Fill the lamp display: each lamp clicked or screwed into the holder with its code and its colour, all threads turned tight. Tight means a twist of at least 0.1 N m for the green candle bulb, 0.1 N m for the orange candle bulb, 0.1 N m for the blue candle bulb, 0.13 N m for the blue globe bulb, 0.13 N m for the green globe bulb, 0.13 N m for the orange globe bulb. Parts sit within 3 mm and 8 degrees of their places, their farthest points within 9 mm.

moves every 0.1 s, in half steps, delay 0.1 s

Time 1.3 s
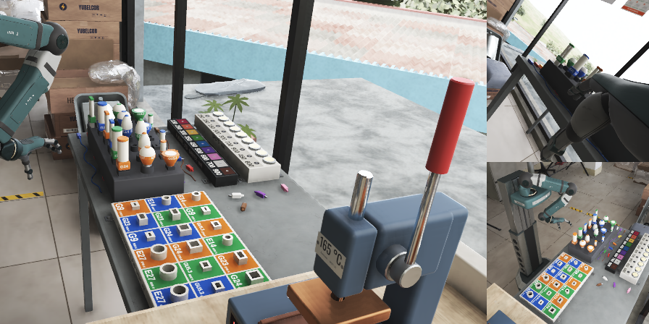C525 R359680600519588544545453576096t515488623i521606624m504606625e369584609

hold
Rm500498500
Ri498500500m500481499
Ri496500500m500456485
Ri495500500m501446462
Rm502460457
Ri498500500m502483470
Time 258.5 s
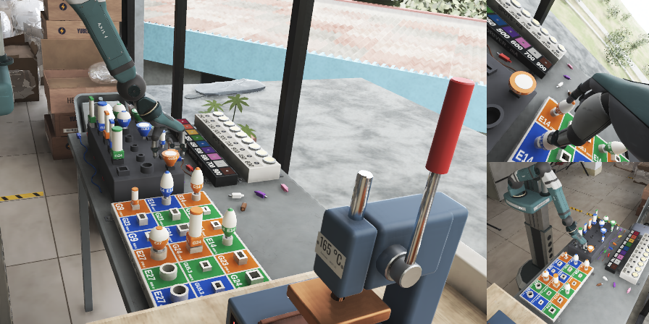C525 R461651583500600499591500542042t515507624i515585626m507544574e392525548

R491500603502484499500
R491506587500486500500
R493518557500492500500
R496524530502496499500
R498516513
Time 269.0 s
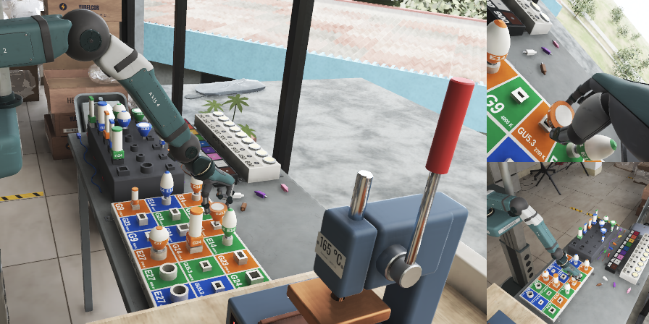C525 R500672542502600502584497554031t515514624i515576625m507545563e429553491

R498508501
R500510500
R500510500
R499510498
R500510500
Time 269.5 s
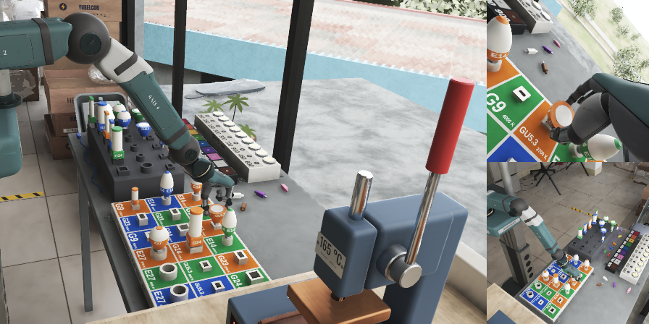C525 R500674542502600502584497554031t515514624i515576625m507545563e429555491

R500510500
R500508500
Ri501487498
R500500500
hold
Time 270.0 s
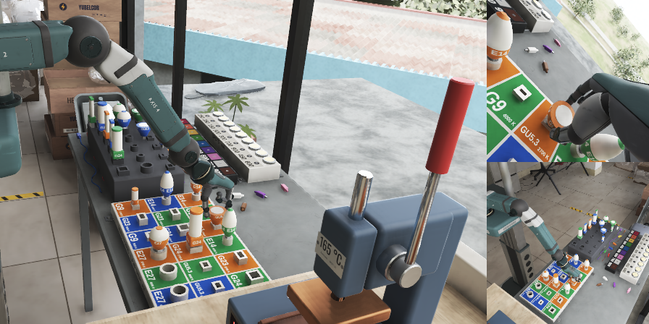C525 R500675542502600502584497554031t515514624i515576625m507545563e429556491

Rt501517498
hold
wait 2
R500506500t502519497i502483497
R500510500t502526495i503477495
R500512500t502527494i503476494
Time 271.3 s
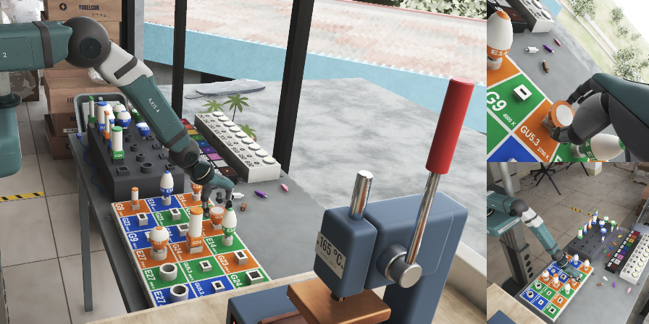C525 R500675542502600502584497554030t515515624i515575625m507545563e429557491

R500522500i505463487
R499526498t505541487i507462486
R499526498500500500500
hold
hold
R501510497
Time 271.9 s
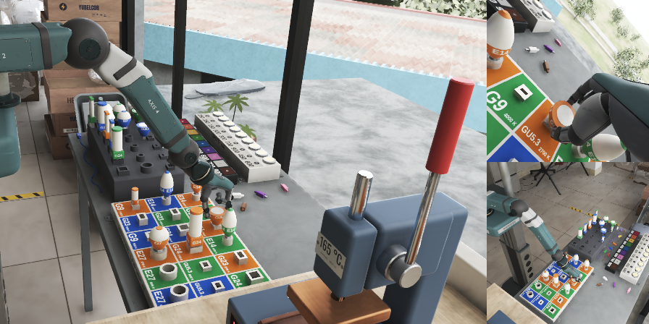C525 R500675542502600502584497554030t514515624i514575625m507545563e429557491

R501498497
R502496499
hold
hold
R499498498t503532492i505470491
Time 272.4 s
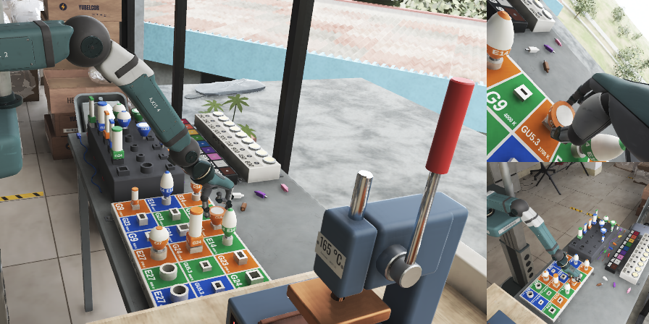C525 R500675542502600501584498554030t514515624i514575625m507545563e429556491

R499500498t501511499i502490499
R501498497t500499500i500501500
R499494498t500497500i500503500
R500480500t500495500i499504500
R500464500t500490500i500510500m500499505
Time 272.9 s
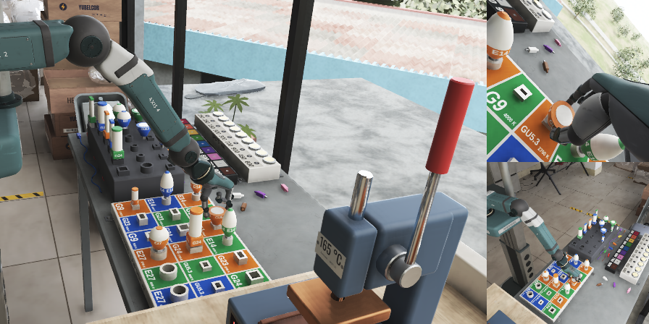C525 R500674542502600502584497554034t514513624i514579625m507545563e429554491

R497442499t501494500i501508500m500499506
R493424499498498501500t501498500i501504500m500500506
R485422502i501500500m500500506
R477434504499498503500t500501500m500500505
R473456506499496503500t500501500m500500504
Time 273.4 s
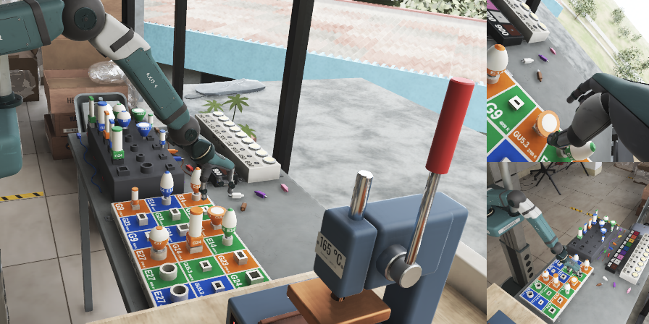C525 R498657542502600501584498555044t515507624i515586625m507544571e425538490

R473476506
R482492505499498503500
hold
hold
hold
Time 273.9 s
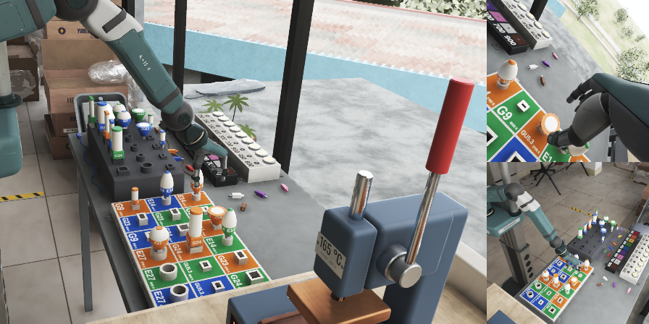C525 R494652543501600501583499556043t515507624i515586625m507544574e423534490

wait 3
R497500499
hold
R500500500
hold
hold
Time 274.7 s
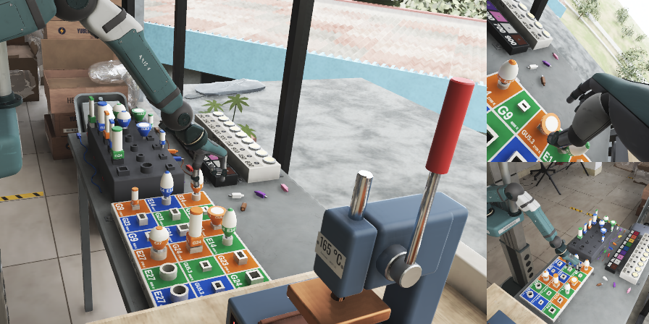C525 R494653543500600501583499556043t515507624i515586625m507544574e423534490

B495500500
B487500500
B477500500
B467500500
B458500500
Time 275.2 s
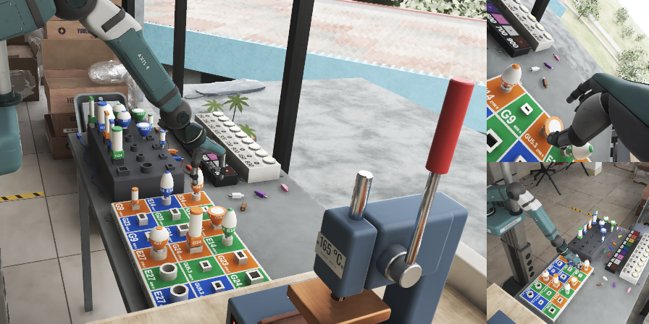C525 R491653549500600501583499556043t515507624i515586625m507544574e420534499

B451500499
B446500499
B440500499
B435500499
B431500499
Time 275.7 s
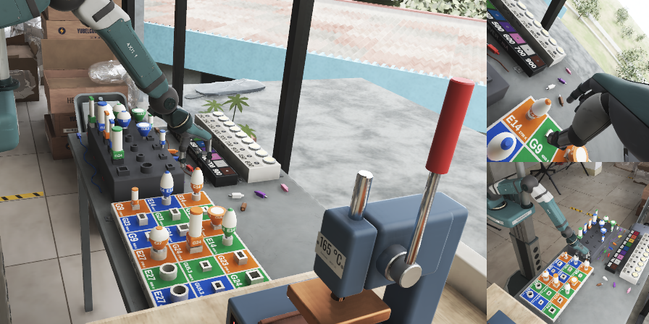C525 R479653575500600501583499556043t515507624i515586625m507544574e407534526

B431500499
B431500499
B432500499
B434500500
B437500500
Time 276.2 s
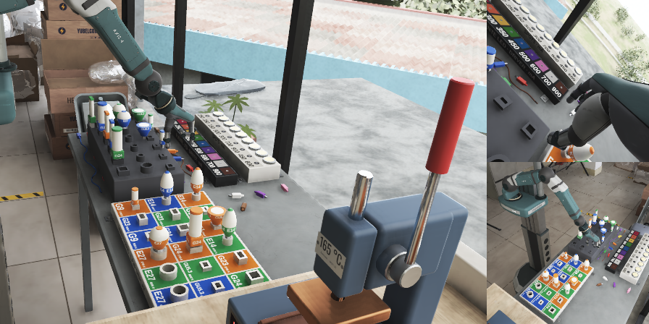C525 R463653608500600501583499556043t515507624i515586625m507544574e391534559

B442500499
B450500499
B457500499
B465500500
B474500500
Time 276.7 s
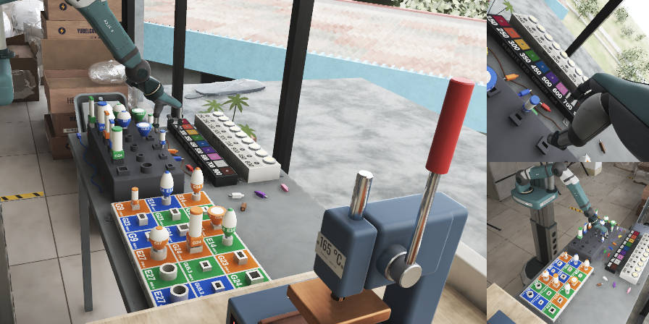C525 R452653633501600500583499556043t515507624i515586625m507544574e380534582

B483500500
hold
hold
hold
hold
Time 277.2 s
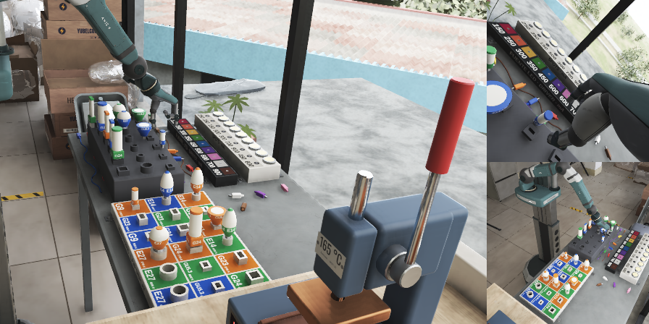C525 R449653638500600501583499556043t515507624i515586625m507544574e379534586

hold
hold
hold
hold
hold
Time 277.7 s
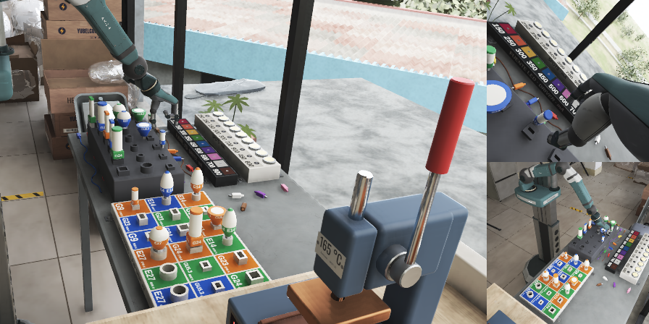C525 R449653638500600501583499556043t515507624i515586625m507544574e379534586

hold
R497500504t500511500i500489500
R495502507500498500500t500512500i500488500
R491506512t500511500i500488500
R490512515500496500500t500509500i500495500
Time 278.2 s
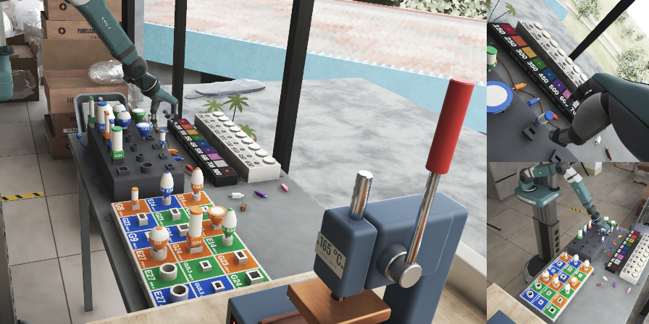C525 R448653640500600501583499556028t515517624i515576625m507544574e378535587

R492518511t500507500i500495500
R495522507t500501500i500495500
R496522505t501513497i502482496m500500498
R498520501t501505499i501494499m499500500
R498518501t501517496i502485496m500500498
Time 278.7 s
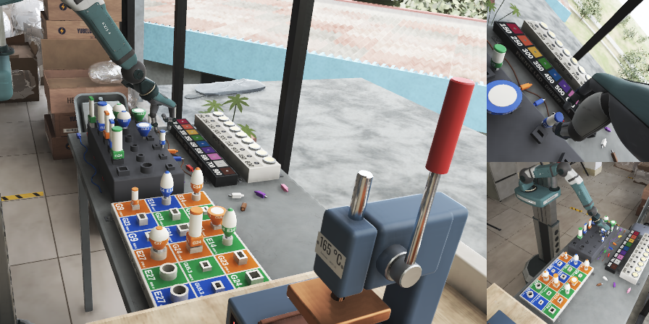C525 R447658642500600501582499558009t515529623i516561624m507544573e379539589

R500514500498500501500t500495502i499509502m500500501
R499514498t499493502i498510502
R499514498t499492502i498511502
Rt500497500i500503500
Ri500499500
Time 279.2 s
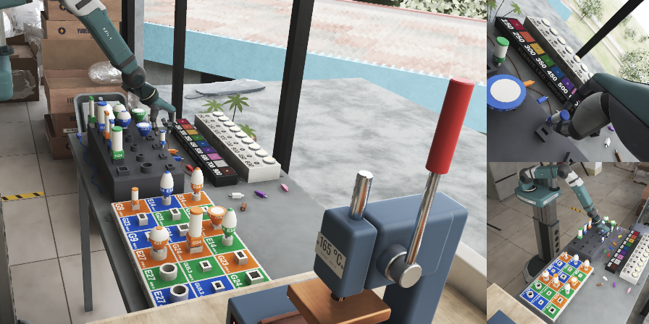C525 R447662642500600500582500558018t515525625i515571626m506544574e379541589

hold
hold
Rt500505500i500494500
hold
Ri501493500
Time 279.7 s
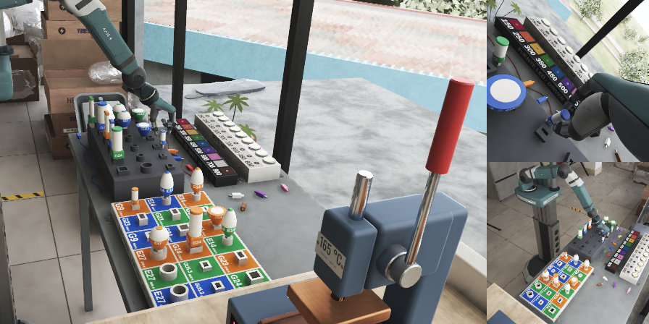C525 R447661642500600500582500558013t515527624i515566626m506544574e379541589

Rt500504500i501494500
Ri501494500
Rt500501500
Rt500503499i500495498
Rt501509497i501491496m500500497
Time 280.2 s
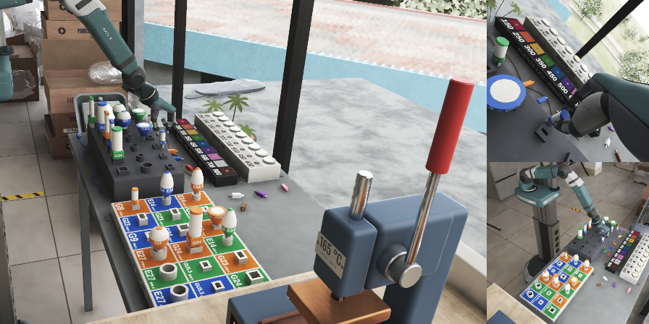C525 R447661642500600500582500558007t515530625i516560626m506544574e379541589

R500498500t501513496i502488495
R500486500i502489496m500500497
R500470500m500500497
R497448499m500500497
R496428497500500500500m500500497
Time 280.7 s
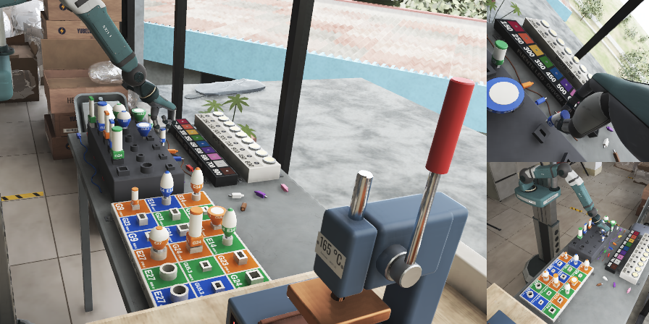C525 R447657642500600500582500558006t515531624i516559625m506544569e378536588

R496414493
R492412486m500500497
R486420476500502500500
R481434465500504500500
R475450455500504500500m500500497
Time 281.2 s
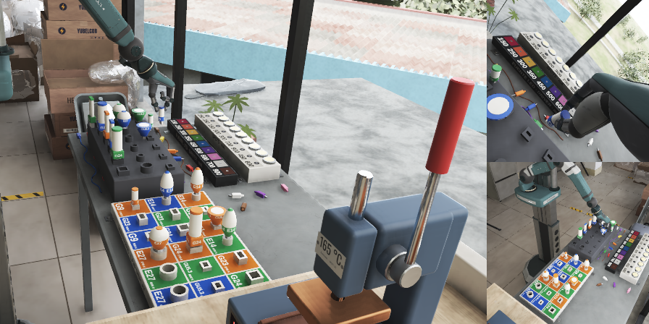C525 R445636638501600500582499557006t515531624i516559625m507544566e371518582

R471462443498506501500
R464476431499508503500
R457486423500508500500
R452494414500508500500
R449498409498510501500
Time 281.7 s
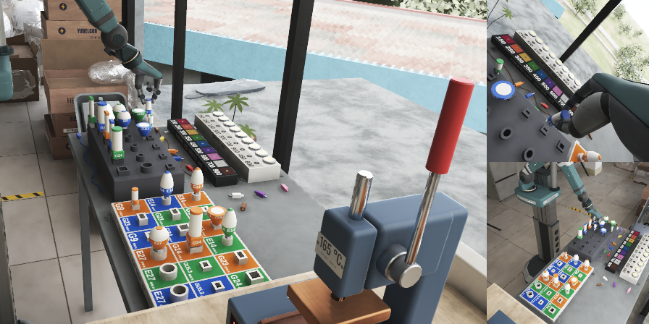C525 R435628621501600501586499552006t515531624i516559625m507544563e365505573

R451500408498512501500
R455500415498512501500
R466500434498510501500
R477500455498506501500
R489502476
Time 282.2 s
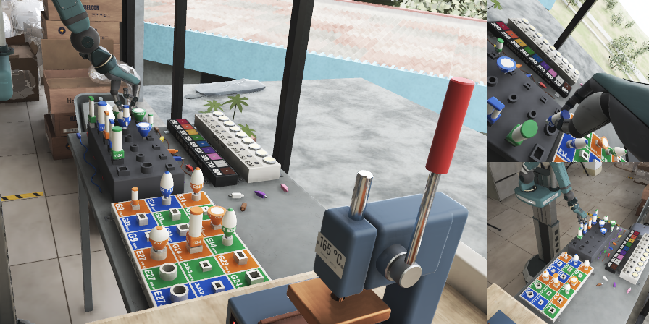C525 R423628600500600501590499543006t515531624i516559625m507544563e360498565

hold
hold
hold
hold
B506500500
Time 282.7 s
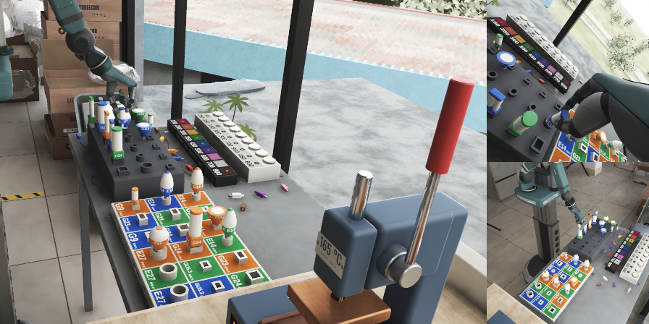C525 R423628598500600500590500543006t515531624i516559625m507544563e360498564

B516500500
B528500500
B539500500
B549500499
B556500499
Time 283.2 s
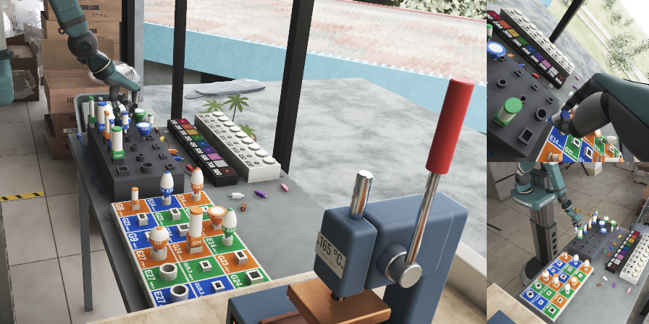C525 R430628583500600500590500543006t515531624i516559625m507544563e367498549

B561500500
B564500500
B566500500
B565500499
R500498500 B562500499
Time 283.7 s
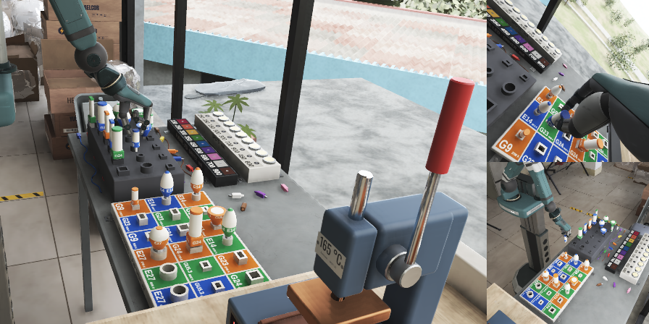C525 R444628551500600500590500543006t515531624i516559625m507544563e382498518

B558500500
B551500500
B542500500
B531500499
B520500500
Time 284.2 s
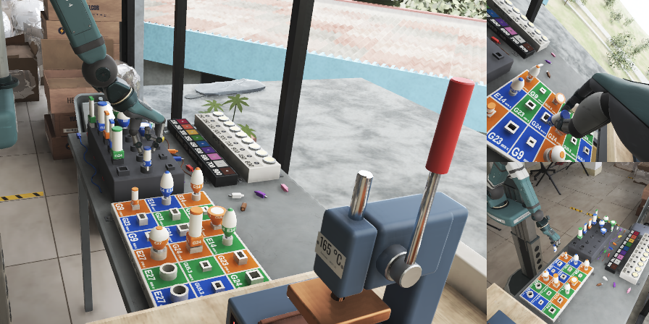C525 R455628528500600500590500543006t515531624i516559625m507544563e392498495

B509500500
hold
hold
hold
hold
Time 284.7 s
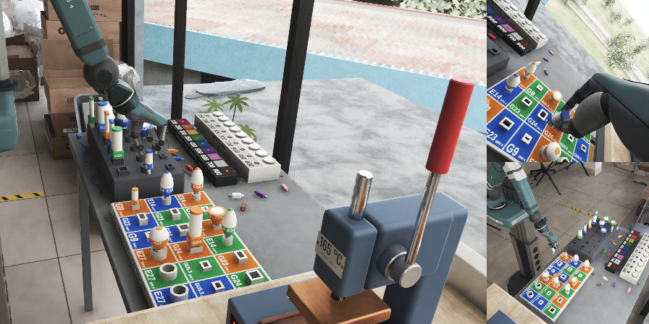C525 R456628526500600500590500543006t515531624i516559625m507544563e393498493

R502518495
R504540491500502500500
R508566486500504500500
R511584482500506500500t502512497i501490497m500501500
R508594482
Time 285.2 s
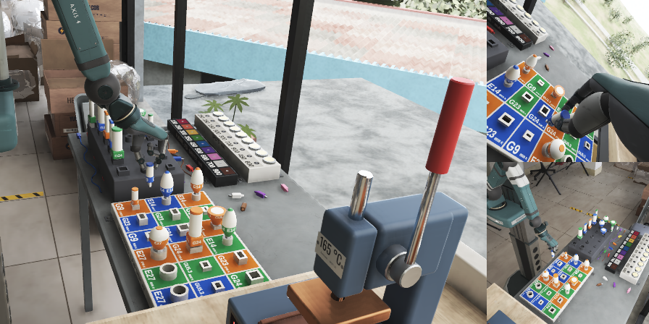C525 R457641523500600500592500540006t515531624i516559625m507545563e402506495

R506592485500504500500
R502588492
R501582497
R501570497
R499556498
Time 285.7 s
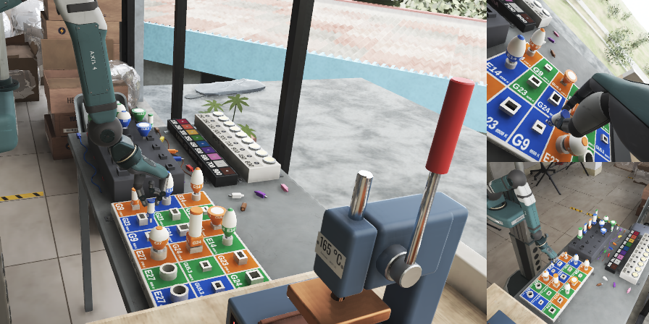C525 R458664522499600500592501539006t516532624i516560626m507545563e415525499

R497538499
R500524500
R500512500
Rt501511497i502488496
hold
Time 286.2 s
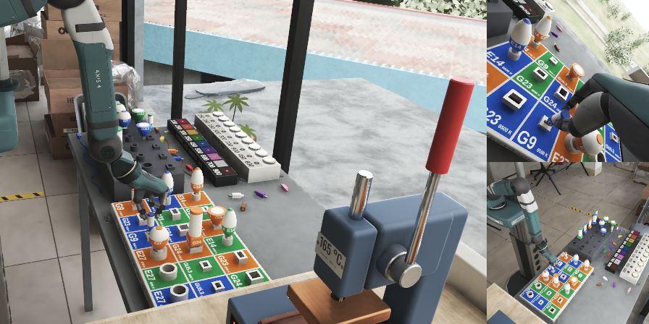C525 R458670522500600500592500539006t516532624i516560625m507545563e418531501

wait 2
R498498501
R497502502
R498506501
R500510500
R500510500
R500510500
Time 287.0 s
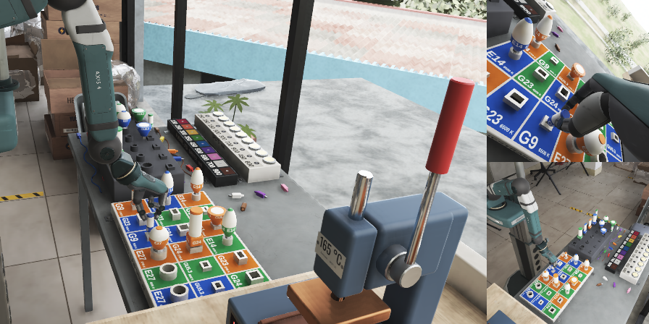C525 R458672522500600500592500539006t516532624i516560625m507545563e418532501

R498510501
R497510499
R499510498
R500500500
hold
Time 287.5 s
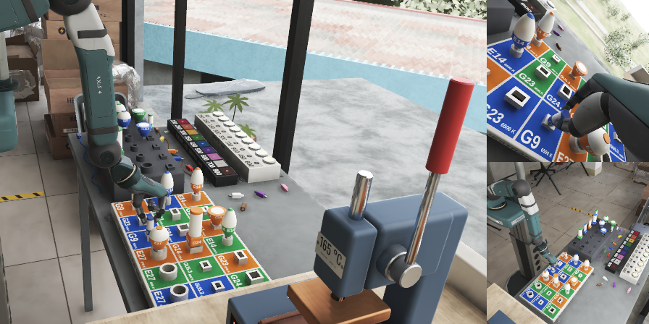C525 R458673522500600500592500539006t516532624i516559625m507545563e419534501

hold
hold
hold
Rt500511496
Rt500512496i502487496
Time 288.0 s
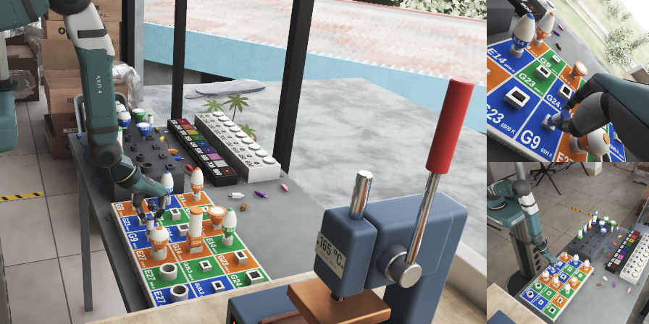C525 R458673522500600500592500539006t516532624i516559625m507545563e419534501

R499504498t501515495i503484494
R499508498
R499510498t501516495i503484494
R498514501
hold
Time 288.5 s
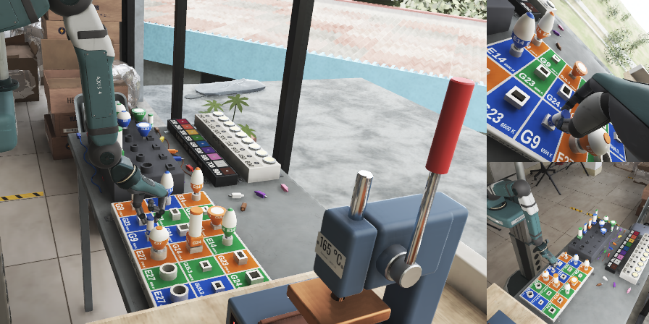C525 R458674522500600500592500539005t515532624i517559625m507545563e419534501

hold
hold
R500502500
R499494498
R500494500
hold
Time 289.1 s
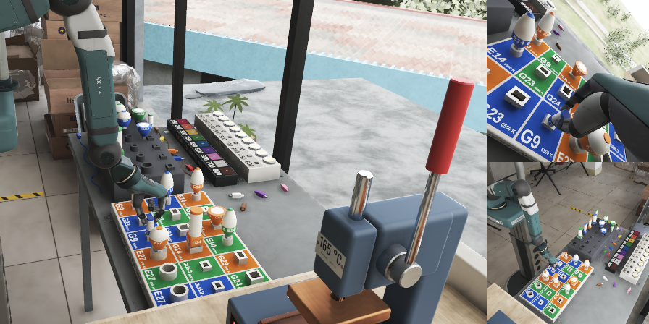C525 R458673522500600500592500539005t515532624i517559625m507545563e419534501

hold
hold
Rt501508498i501492498
Rt500501500i500500501
Rt500498500i500502500
R498492501t500496499i500504499
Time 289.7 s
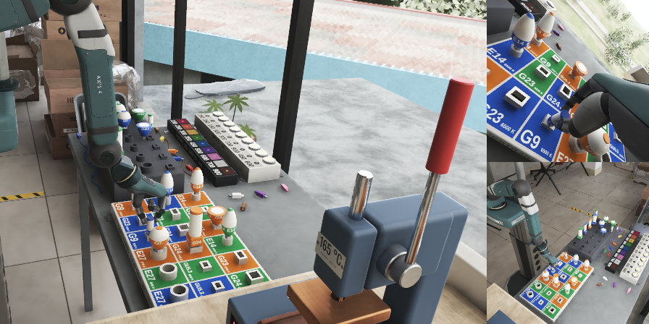C525 R458673522500600500592500539008t515530624i517560626m507545563e419534501

R498472501t500494500i500508499m500500502
R499448498t500494500i499508500m500499507
R499420498t500498500i499505500m500498507
R496400500i499501500m500499507
R493392504500498500500t500501500i499500500m500500505
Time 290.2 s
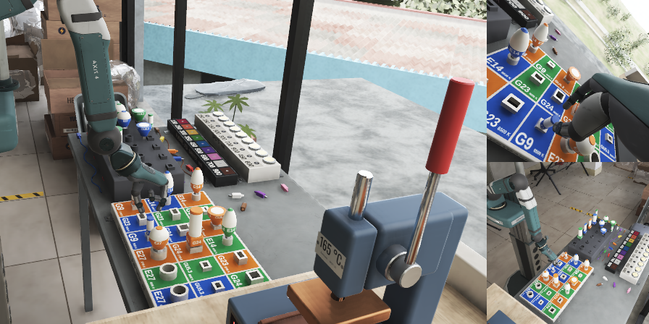C525 R458659522500600500592500539017t515524624i516569625m507544570e412519498

R489398509
R483424514500496500500
R481454515500494500500
R487480510
R496494505
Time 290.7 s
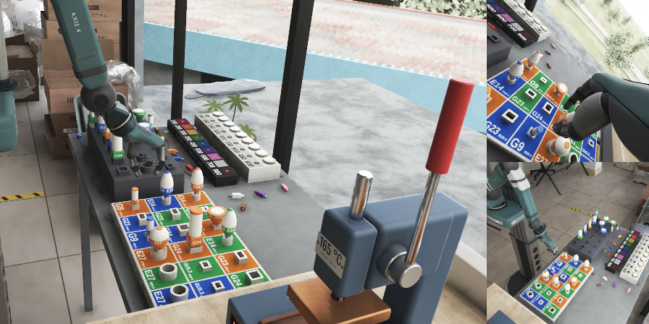C525 R454639524501600500591499542016t515525624i515569625m507544574e400504496

hold
hold
hold
B495500500
B487500500
B477500500
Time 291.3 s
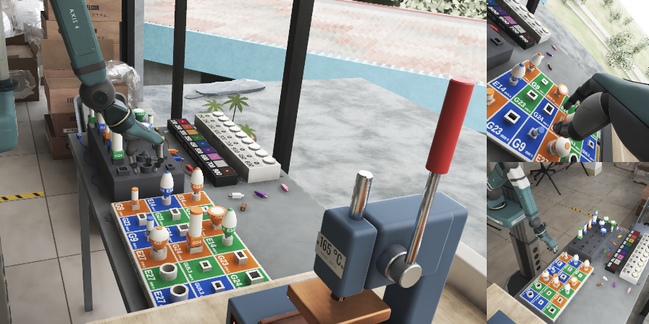C525 R454639525500600500591500542016t515525624i515569625m507544574e399504498

B468500500
B459500500
B452500500
B445500500
B441500501
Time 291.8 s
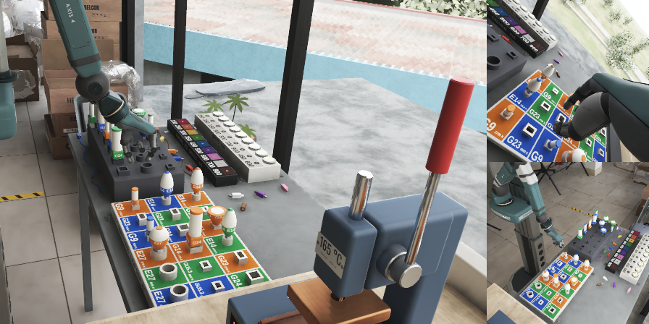C525 R445639545500600500591500542016t515525624i515569625m507544574e390504519

B436500501
B432500500
B430500500
B431500500
B431500500
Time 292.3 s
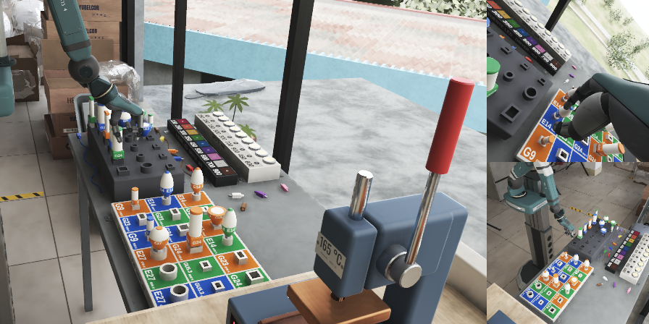C525 R430639578500600500591500542016t515525624i515569625m507544574e374504552

B433500500
B436500501
B442500501
B448500500
B455500500
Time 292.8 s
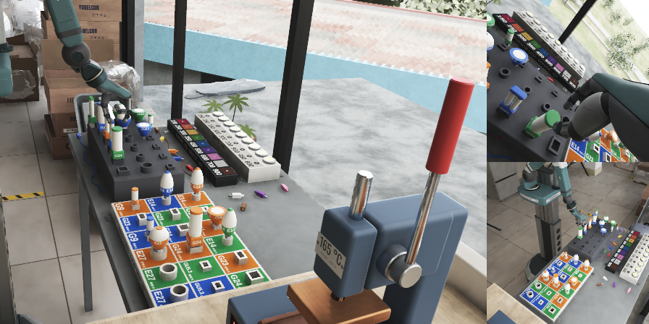C525 R415639609500600500591500542016t515525624i515569625m507544574e361504582

B463500500
B471500500
B480500500
B489500500
hold
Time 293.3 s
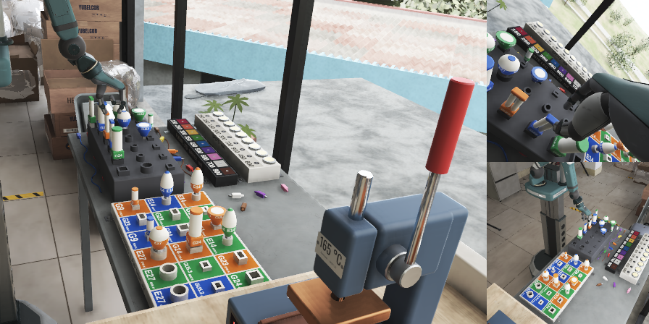C525 R408639624500600500591500542016t515525624i515569625m507544574e355504595

hold
hold
hold
hold
R500518496t500501500i500498499
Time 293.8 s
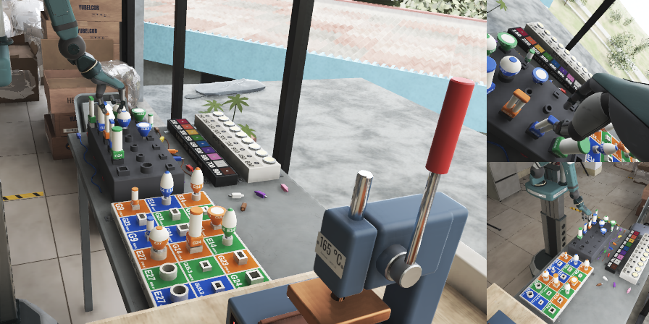C525 R408639624500600500591500542016t515525624i515569625m507544574e355504595

R501538490500502500500t501506499i501492498m499500499
R502552492t500502500i500498500m499500501
R501554497t500507499i500494499m500500499
R498544501t499497501i499504501m500500501
R498530501t499497501i499503501
